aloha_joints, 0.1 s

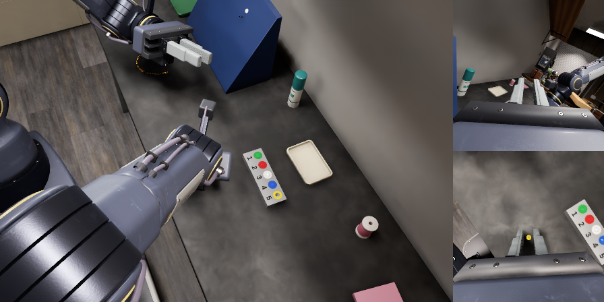R joints -15 27 8 119 -17 24 156, 413 -23 16, 20 35 -91, 86 -51 -1, 19. L joints 36 30 22 119 87 70 49, 466 106 172, 41 -89 18, -85 -31 42, 18. Torso joints 385. Camera 276 -380 721, 24 46 -86, 91 -41 4
[0.621, 0.530, 0.385, 2.083, 1.517, 1.214, 0.856, 0.16, -0.260, 0.470, 0.143, 2.070, -0.304, 0.423, 2.718, 0.17, 0.385]

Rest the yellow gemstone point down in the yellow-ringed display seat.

[0.621, 0.531, 0.385, 2.082, 1.516, 1.214, 0.856, 0.16, -0.283, 0.475, 0.112, 2.072, -0.277, 0.410, 2.691, 0.17, 0.386]
